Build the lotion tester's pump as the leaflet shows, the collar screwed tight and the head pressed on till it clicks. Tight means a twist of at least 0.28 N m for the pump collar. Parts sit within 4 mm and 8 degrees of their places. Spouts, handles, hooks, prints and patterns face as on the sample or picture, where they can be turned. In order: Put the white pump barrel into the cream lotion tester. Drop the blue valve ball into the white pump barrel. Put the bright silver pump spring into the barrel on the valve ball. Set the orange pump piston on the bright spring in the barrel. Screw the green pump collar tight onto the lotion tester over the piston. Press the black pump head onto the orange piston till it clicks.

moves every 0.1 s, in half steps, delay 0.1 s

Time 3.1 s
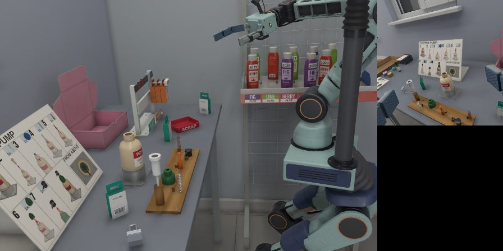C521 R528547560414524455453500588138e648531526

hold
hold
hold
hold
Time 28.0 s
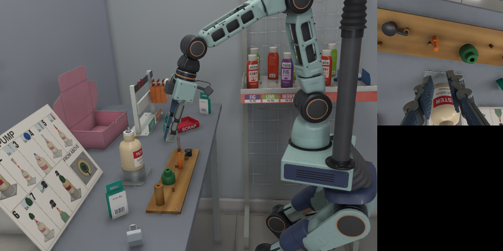C521 R480612516468594491526500404025e582517547

R521534501
hold
R503502499
hold
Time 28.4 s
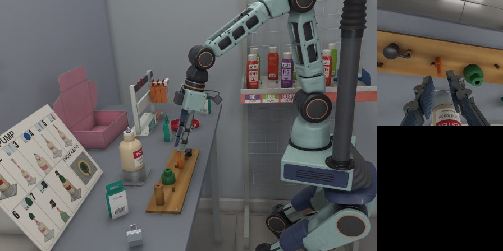C521 R485620517470595492526500404025e583517547

hold
R496510499
R494526498
R492532497
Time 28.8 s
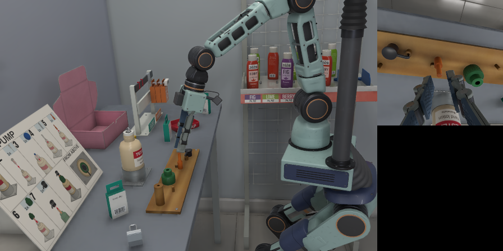C521 R485622517470595492526500404025e581517547

R494530498498498499500
R496522499
R497516501500500500500
R498508499
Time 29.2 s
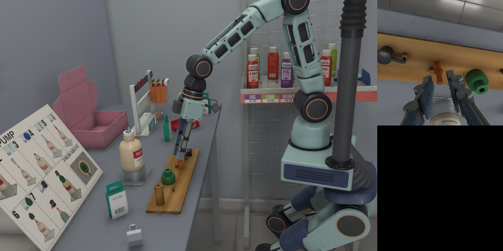C521 R484627516471595491527499404025e578518547

R498504499
hold
R500500500500500500482
hold
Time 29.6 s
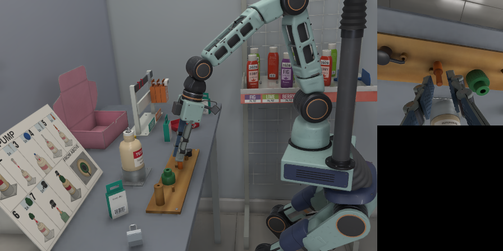C521 R484628516471595491527499404025e577518547

hold
hold
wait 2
R500500500500500500497
R500490500
